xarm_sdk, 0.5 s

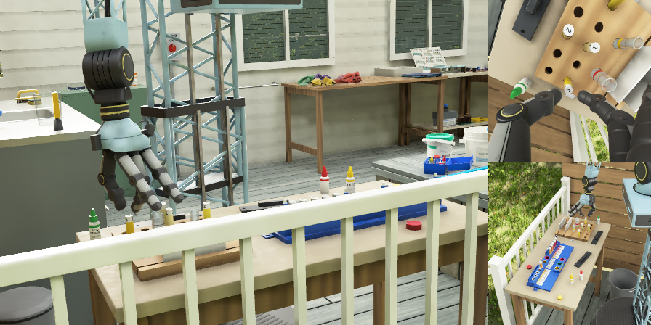R 345 -539 109, 6 2 -100, 99 15 6, 25, tips 0 -25 176, 30 122 160, 0 23 178, -30 122 159. Camera 1372 -1141 432, -72 66 -21, 68 73 -5
arm.set_servo_cartesian([345.1, -539.0, 108.6, 176.4, -0.6, 98.6])
arm.set_gripper_position(140)
arm.move_thumb(0.0, -25.3, 175.6)
arm.move_index(30.3, 121.8, 159.6)
arm.move_middle(0.0, 23.1, 177.8)
arm.move_ring(-30.3, 122.2, 159.3)

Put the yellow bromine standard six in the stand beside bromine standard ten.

arm.set_servo_cartesian([343.8, -542.7, 80.3, 176.4, -0.2, 98.5])
arm.move_thumb(0.0, -25.0, 175.6)
arm.move_index(30.3, 125.7, 155.7)
arm.move_middle(0.0, 23.3, 177.8)
arm.move_ring(-30.3, 126.0, 155.4)
